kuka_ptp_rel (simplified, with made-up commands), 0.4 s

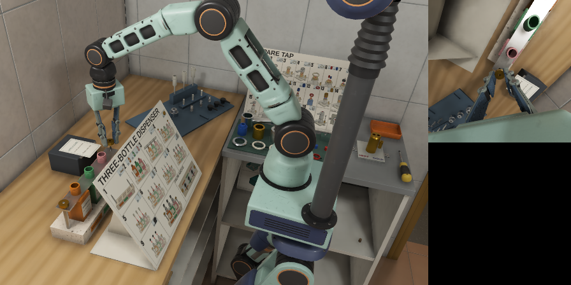R joints -10 34 -8 87 5 59 39, 575 40 1018, 1 0 -100, 62 78 0, 23. Torso joints 391. Base. Camera -11 902 1722, 23 -79 -57, -95 -32 7

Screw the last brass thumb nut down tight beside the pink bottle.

PTP_REL {A1 0.07, A2 0.71, A3 0.09, A4 0.19, A5 0.11, A6 -0.64, A7 -0.07}
GRIP(13.5)
